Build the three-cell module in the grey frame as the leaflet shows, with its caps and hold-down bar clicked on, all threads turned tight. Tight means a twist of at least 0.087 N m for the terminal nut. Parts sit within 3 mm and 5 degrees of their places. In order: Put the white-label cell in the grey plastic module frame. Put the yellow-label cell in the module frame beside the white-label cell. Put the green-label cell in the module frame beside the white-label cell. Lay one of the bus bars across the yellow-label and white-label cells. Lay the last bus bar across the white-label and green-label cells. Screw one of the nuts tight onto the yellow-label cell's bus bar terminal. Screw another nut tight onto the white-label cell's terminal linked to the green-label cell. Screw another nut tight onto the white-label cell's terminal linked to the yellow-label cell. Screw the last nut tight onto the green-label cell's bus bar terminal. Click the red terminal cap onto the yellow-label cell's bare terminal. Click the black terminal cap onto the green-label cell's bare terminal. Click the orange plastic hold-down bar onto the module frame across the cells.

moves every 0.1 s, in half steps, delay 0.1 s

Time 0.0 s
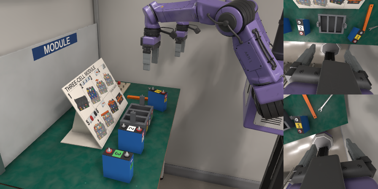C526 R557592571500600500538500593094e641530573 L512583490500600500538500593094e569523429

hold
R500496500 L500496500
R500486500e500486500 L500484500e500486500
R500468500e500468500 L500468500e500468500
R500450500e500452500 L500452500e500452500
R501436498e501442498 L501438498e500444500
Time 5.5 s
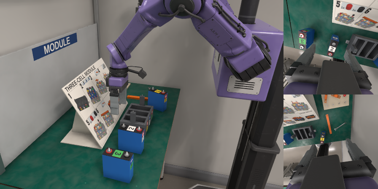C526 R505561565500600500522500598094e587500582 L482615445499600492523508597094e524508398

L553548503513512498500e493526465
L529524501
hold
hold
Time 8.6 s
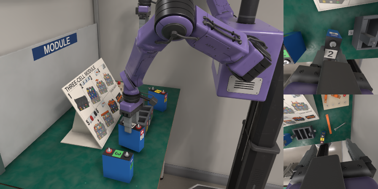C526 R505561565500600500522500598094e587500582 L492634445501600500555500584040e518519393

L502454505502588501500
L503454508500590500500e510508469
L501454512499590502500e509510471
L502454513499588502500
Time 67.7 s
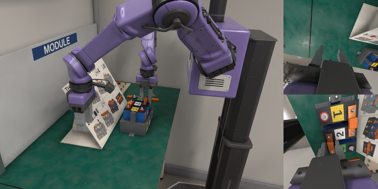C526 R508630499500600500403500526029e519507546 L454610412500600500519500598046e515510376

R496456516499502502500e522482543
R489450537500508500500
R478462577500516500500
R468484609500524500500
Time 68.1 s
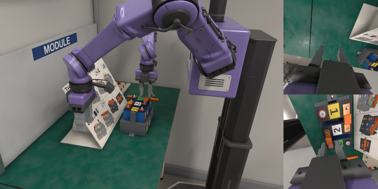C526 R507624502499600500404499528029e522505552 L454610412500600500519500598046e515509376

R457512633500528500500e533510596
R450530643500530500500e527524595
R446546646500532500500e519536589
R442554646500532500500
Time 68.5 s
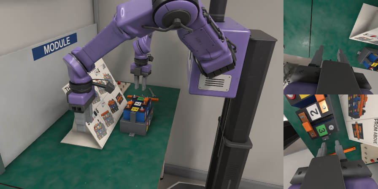C526 R500625522500600499409500542029e527505567 L454610412500600500519500598046e515510376

R438558644502530501500
R435560642503528499500
R430560639503528499500e501564559
R422560635502526501500e498572555
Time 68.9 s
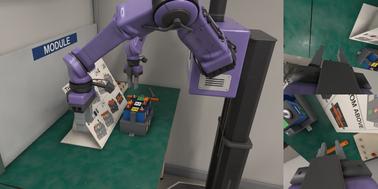C526 R490634545500600499417500556029e529513580 L455610412500600500519500598046e515509376

R415556627502524501500
R411550614502520501500
R414538591502516501500
R421526565502512501500
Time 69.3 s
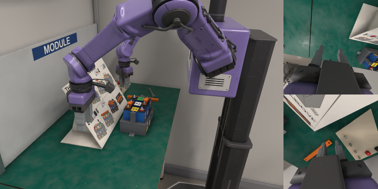C526 R477643564500600499425501567029e528524588 L454610412500600500519500598046e515509376

R438516542
R456508524
R476502512
hold
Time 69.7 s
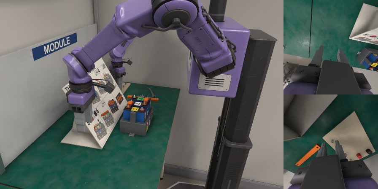C526 R467646571500600500428500570029e525531588 L454610412500600500519500598046e515509376

hold
R498500499
hold
R500500500500500500494
R500504500
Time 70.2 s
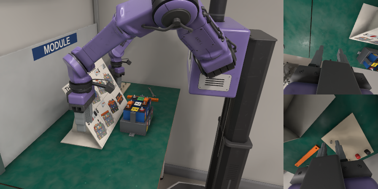C526 R466646572500600500428500570029e524532587 L454610412500600500519500598046e515509376

R502510501
R502522501
R504534502500502500500
R504542502e493528501
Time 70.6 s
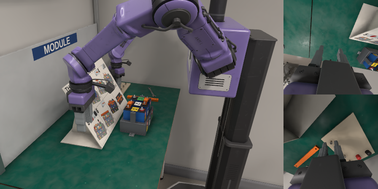C526 R466648572500600500428500570023e524533587 L455610412500600500519500598046e515509376

R502542501
R502536501
R500528500
hold
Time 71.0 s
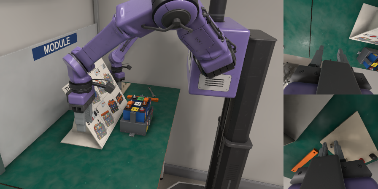C526 R467654572500600500429500570023e522537587 L454610412500600500519500598046e515509376

R500508500
hold
hold
hold
R500500500500500500485
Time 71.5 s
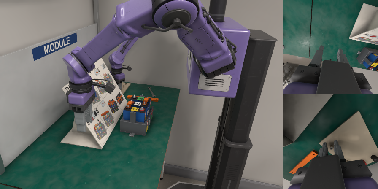C526 R467656572500600500429500570023e521539586 L454610412500600500519500598046e515509376

hold
hold
hold
R500496500
R500488500500500500497
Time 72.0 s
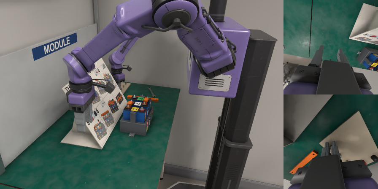C526 R467656572500600500429500570009e521539586 L454610412500600500519500598046e515509376

R505478498499500502505
R521468491
R537456477500496500500
R555444452501488498500
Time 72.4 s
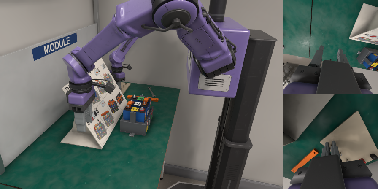C526 R467653572499600500429500570009e523536587 L454610412500600500519500598046e515509376

R563432427501478498500
R564426400500468500500e522426484
R560426380500460500500e514432473
R551430364501454498500e502442462
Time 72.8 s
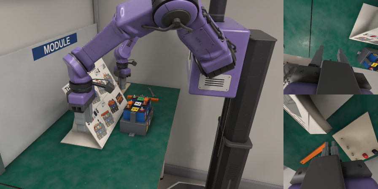C526 R476643562499600500422499563009e526525586 L454610412500600500519500598046e515509376

R544436356501450498500
R534442349499446497500
R529448346498444499500
R523454343498442499500e466480428
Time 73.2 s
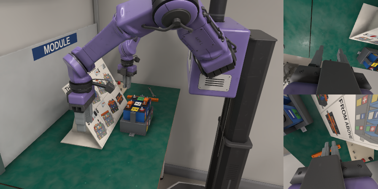C526 R484632540499600500408499540009e526516579 L454610412500600500519500598046e515509376

R518458340500440500500e461490423
R515464338500440500500
R511470336498440499500
R507478339498440499500
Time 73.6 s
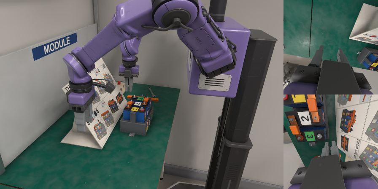C526 R487625514499600501400499509009e520513566 L455610412500600500519500598046e515509376

R504488349498444499500e459526411
R503500369498452499500e463534420
R503512395497462501500e469536434
R500520430497474501500
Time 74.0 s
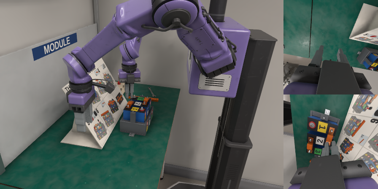C526 R488623490500600501403500477009e513516551 L454610412500600500519500598046e515509376

R500520462499484502500
R499514484
R498508495
hold
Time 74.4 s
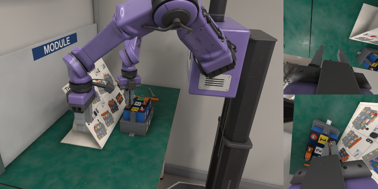C526 R488625481500600500406500465009e510520544 L454610412500600500519500598046e515509376

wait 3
R502500501
R502502501
R502504501499500497500
R502508501
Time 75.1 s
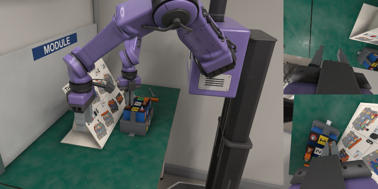C526 R488626480499600500406499465009e510521544 L454610412500600500519500598046e515509376

R500510500
R500512500500500500500
R500514500
R500514500
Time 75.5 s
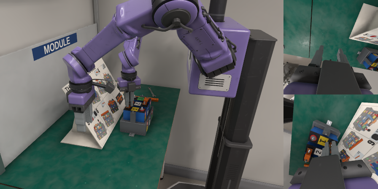C526 R488628480501600500406501465009e509522544 L454610412500600500519500598046e515509376

hold
R500506500
hold
hold
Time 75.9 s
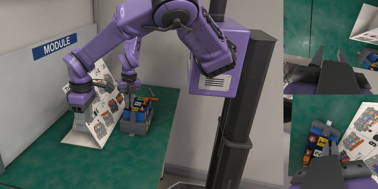C526 R488629480500600500406500465009e509522543 L454610412500600500519500598046e515509376

R497502501500534500500
R496502500500570500500e508482477
R493502501500608500500
R490502502500630500500
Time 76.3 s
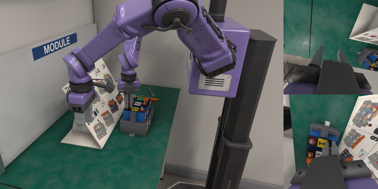C526 R488629480500600500401500486009e510521542 L454610412500600500519500598046e515509376

R489502503500642500500e522462449
R490502506500648500500e523464447
R491502509500650500500
R493502510500644500500
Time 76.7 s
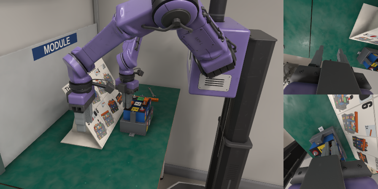C526 R486629481500600500420500560009e513515534 L454610412500600500519500598046e515509376

R495502509500604500500
R499500506500560500500
hold
hold
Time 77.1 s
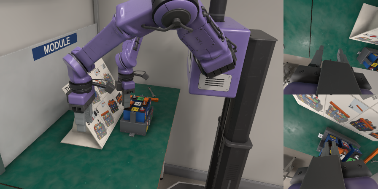C526 R485629482500600499463501593009e517511527 L455610412500600500519500598046e515509376

hold
hold
R503500499500472500510
R505500496500442500504
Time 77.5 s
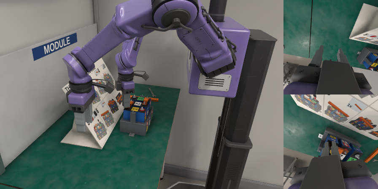C526 R485629482500600499464501593012e517511527 L454610412500600500519500598046e515509376

R505500494500404500500e479524536
R507500495500378500500e475532548
R508500493500362500500e471540555
R510500494500354500500e473542556
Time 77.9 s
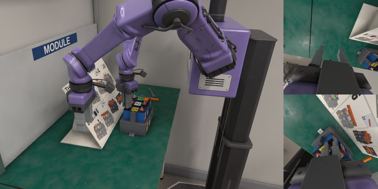C526 R486629481500600500422501563013e514513532 L454610412500600500519500598046e515509376

R512500495500352500500e476544555
R512500499499350502500e478544554
R512500502499350502500e481544553
R512500504499358502500e485544551
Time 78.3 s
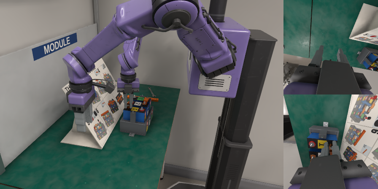C526 R488629480500600500401500485013e510520541 L454610412500600500519500598046e515510376

R509500505500396500500
hold
hold
R500500500
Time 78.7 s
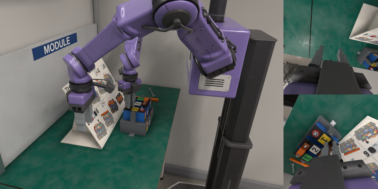C526 R489629481500600500423500436013e508526547 L455610412500600500519500598046e515510376

hold
hold
R497500501500526500494
R496500498500556500500
R492500498500594500500e510470469
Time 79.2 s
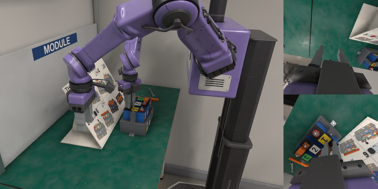C526 R489629481500600500422500437012e508526547 L455610412500600500519500598046e515510376

R490500497500622500500e512464459
R489500499500640500500e516460452
R488500501500648500500e521458448
R489500503500650500500e522458444
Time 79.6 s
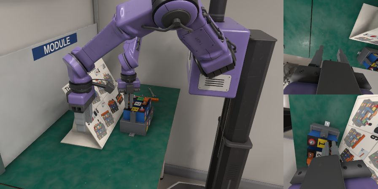C526 R488629480500600499400500491009e510521541 L454610412500600500519500598046e515509376

R490500506503650499500e525460443
R491500509501650498500
R493500510500642500500
R495500509500604500500
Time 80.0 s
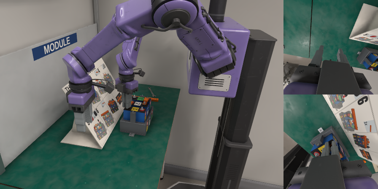C526 R486629481501600500427501568009e514514533 L454610412500600500519500598046e515509376

R499500506502558501500
R501500503
hold
hold
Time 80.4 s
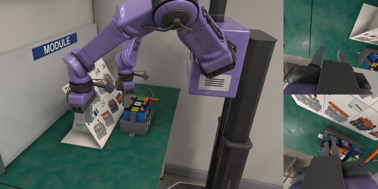C526 R485629482500600500464500593009e517511527 L454610412500600500519500598046e515509376

hold
R504500497500472500504
R505500496500442500500
R505500494500404500500e479524541
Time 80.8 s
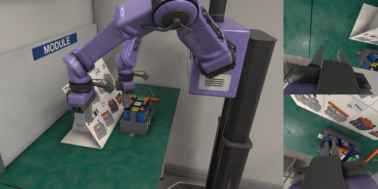C526 R485629482500600500462500593013e517511527 L454610412500600500519500598046e515509376

R506500492500378500500e473532551
R508500493500362500500
R510500494500354500500
R513500498500352500500
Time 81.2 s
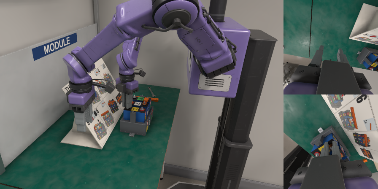C526 R486629481500600500416500555013e513515534 L454610412500600500519500598046e515509376

R513498500500350500500e478546556
R512498502500350500500e480548560
R512500504498358499500
R507500504498398499500
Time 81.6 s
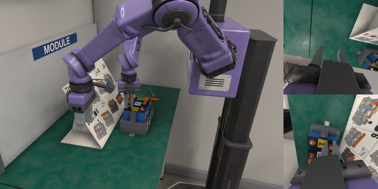C526 R488629480500600500403500475013e509522543 L455610412500600500519500598046e515509376

R504500502500442500500
hold
hold
hold
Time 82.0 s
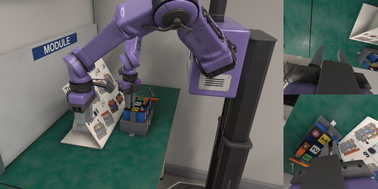C526 R489629481500600500424500435013e508526547 L455610412500600500519500598046e515509376

hold
R498500499500528500494
R496500498500556500500
R495500497500594500500e509472471
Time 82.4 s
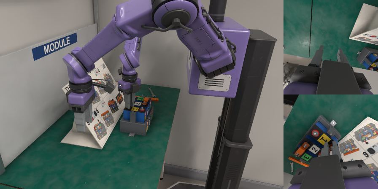C526 R489629481500600500423500437013e508526547 L454610412500600500519500598046e515509376

R490500497500622500500
R489500499500640500500
R488500501500648500500e520458449
R487500502500650500500e522460449
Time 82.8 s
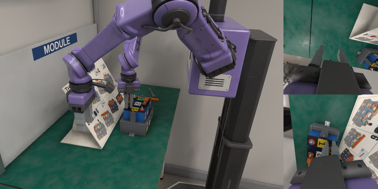C526 R488629480501600500400501491010e510521541 L454610412500600500519500598046e515509376

R488500505500650500500e524462449
R491500509502650501500e528464447
R493500510502642501500
R495500506502604501500
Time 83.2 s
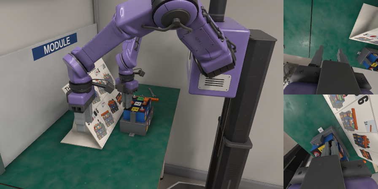C526 R486629481501600500427501568009e514514533 L454610412500600500519500598046e515509376

hold
R499500502
hold
hold
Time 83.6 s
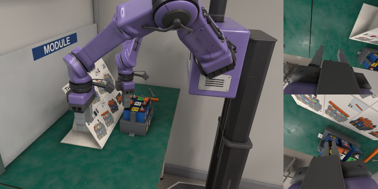C526 R485629482500600500464500593009e516511528 L454610412500600500519500598046e515510376

hold
R501500498500474500504
R503500495500444500500
R505500494500406500500
